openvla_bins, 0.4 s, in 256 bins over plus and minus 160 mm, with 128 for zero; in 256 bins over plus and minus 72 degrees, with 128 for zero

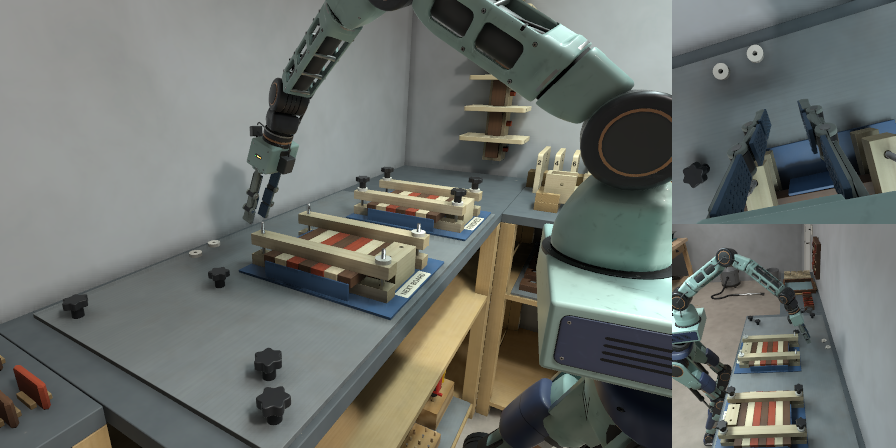R -186 -31 989, -32 81 49, 54 -27 80, 39. Base. Camera 401, 0 -95 -32

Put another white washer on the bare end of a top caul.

60 137 151 133 125 135 72 128 128 128
